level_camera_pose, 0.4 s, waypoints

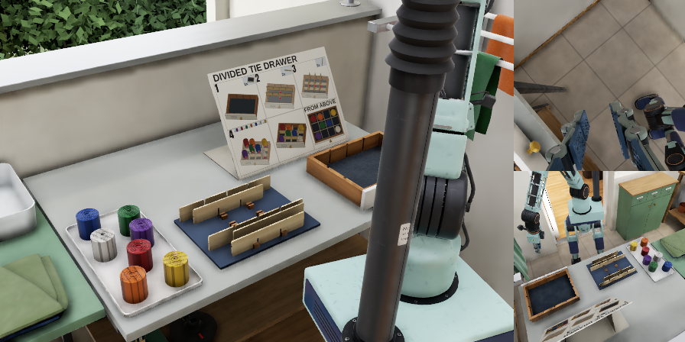R 470 666 1117, 23 97 -5, 17 -9 -98, 31. Base. Camera 816, 1 51 86, 100 -1 0
R617666529523597495517491402031 B500500500

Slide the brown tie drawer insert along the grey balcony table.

R614673558549585522544498410031
